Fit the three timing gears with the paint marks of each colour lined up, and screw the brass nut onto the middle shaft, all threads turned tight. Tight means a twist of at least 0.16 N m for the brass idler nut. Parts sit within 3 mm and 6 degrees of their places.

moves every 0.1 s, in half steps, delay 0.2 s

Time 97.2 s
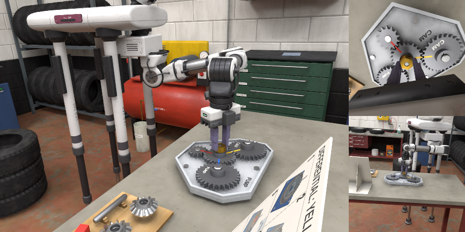C520 R532592427500600500594500534029e557541514

R503500503500616500500
R503500503500618500500
R503500503500616500500
R503500503500616500500
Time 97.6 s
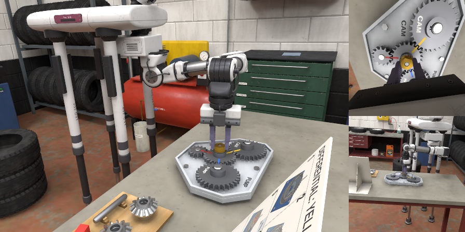C520 R531592427500600500590500456029e557544513

R503500503500616500500
R503500503499616501500
R504500501499616501500
R504500501500618500500
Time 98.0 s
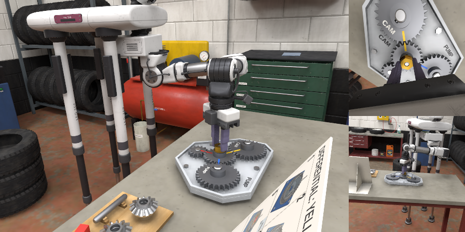C520 R531592427500600500522500402029e557546513

R504500501500618500500
R504500501500616500500
R504500501499602499500
R504500501499586499500
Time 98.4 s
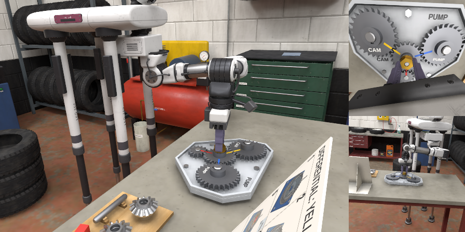C520 R531592428499600500453500412029e557548513

R504500501500566500500e501512501
R503500500500550500500
R503498500500534500500
R503498500500522500500
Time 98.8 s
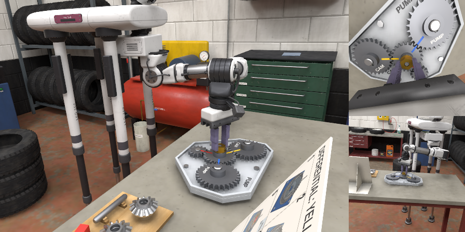C520 R531593428500600501414500449029e557550512

hold
hold
R500500500500500500500
hold
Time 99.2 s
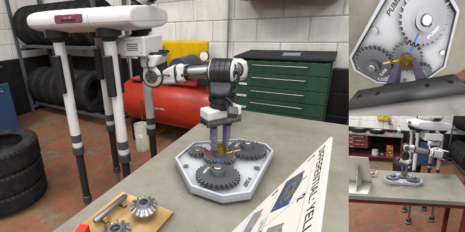C520 R531593428500600501409500459029e557550512

hold
hold
R500500500500500500531
hold
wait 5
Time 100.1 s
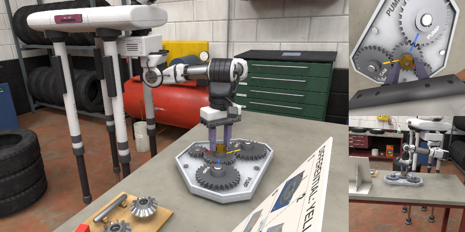C520 R531593428500600501409500459052e557550512

R501488501500502500500
R503470500e499478504
R503442500500502500500e493444505
R500418500e487432502
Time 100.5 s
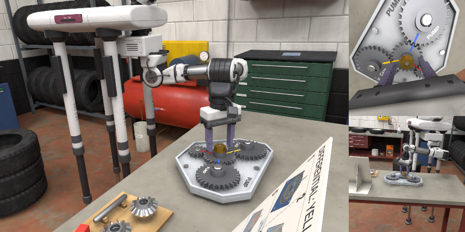C520 R532591428500600501408500460060e557548512

R500404500
R500406500
R500424500
R500446500
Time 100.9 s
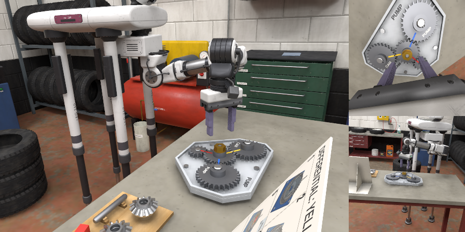C520 R532572428500600501408500460060e554536512

R500470500
hold
R500498500
hold
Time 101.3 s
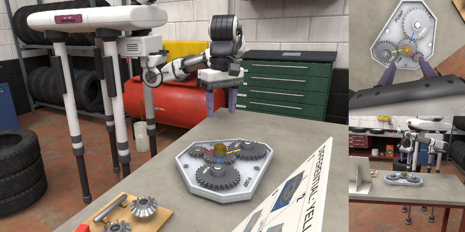C520 R532565428500600501408500461060e553532511

hold
hold
hold
hold
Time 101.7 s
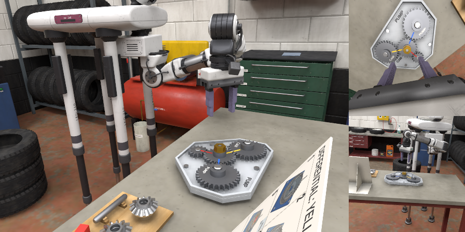C520 R532565428500600501408500461060e553532511

hold
hold
hold
hold
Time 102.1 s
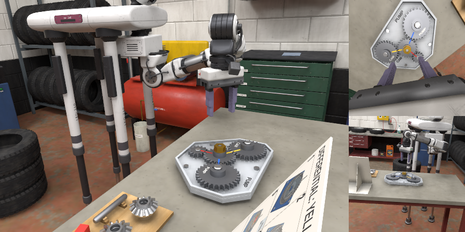C520 R532565428500600501408500460060e553532511

done
